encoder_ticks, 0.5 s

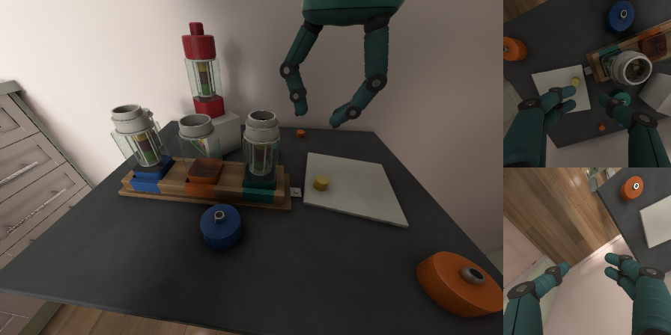R joints 79 92 -62 108 103 -89 -34, 415 -373 230, 2 3 -100, 35 94 4, 51, tips 0 -35 145, 12 34 147, -12 34 146. L joints 92 36 -71 96 90 -91 -22, 432 19 159, -1 0 -100, 19 98 0, 32, tips 0 25 146, 12 -24 147, -12 -24 146. Torso joints 480. Base. Head 20 40. Camera 188 29 244, 72 26 -64, 34 -94 0
2951,3095,1344,3277,3219,1038,1664,51,0,-35,145,12,34,147,-12,34,146,3096,2459,1246,3145,3067,1008,1795,32,0,25,146,12,-24,147,-12,-24,146,480,0,0,2048,2276,2504

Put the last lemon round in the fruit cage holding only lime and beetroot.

2951,3095,1344,3277,3219,1038,1663,52,0,-35,145,12,34,147,-12,34,147,3030,2358,1186,3045,2969,1084,1750,32,0,25,146,12,-24,147,-12,-24,147,480,0,0,2048,2276,2504
